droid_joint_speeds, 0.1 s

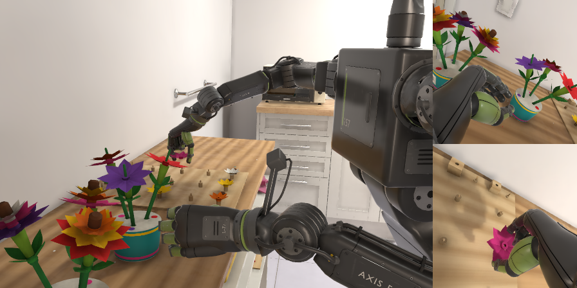R joints 91 83 -107 105 -130 59 -109, 461 -490 66, -2 -1 -100, 83 -56 -1, 26, tips 15 17 125, 15 73 126, 6 43 71, -10 41 63, -21 39 57. L joints -4 45 -12 127 43 -28 69, 448 139 130, 30 -87 -40, -95 -25 -16, 11, tips 15 -34 124, 21 -60 125, 4 -60 125, -12 -60 122, -28 -62 109. Torso joints 466. Base. Camera 442 786 419, -7 -97 -23, -100 7 1

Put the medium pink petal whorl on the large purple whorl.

[0.19, -0.20, 0.23, 0.35, 0.14, 0.48, -0.20, 0.76, 0.000, 0.000, 0.000, 0.000, 0.000, 0.000, 0.000, 0.000, 0.000, 0.000, 0.000, 0.000, 0.000, 0.000, 0.000, 0.00, 0.00, 0.00, 0.00, 0.00, 0.00, 0.00, 0.89, 0.000, 0.000, 0.000, 0.000, 0.000, 0.000, 0.000, 0.000, 0.000, 0.000, 0.000, 0.000, 0.000, 0.000, 0.000, 0.000, 0.000, 0.000, 0.00]
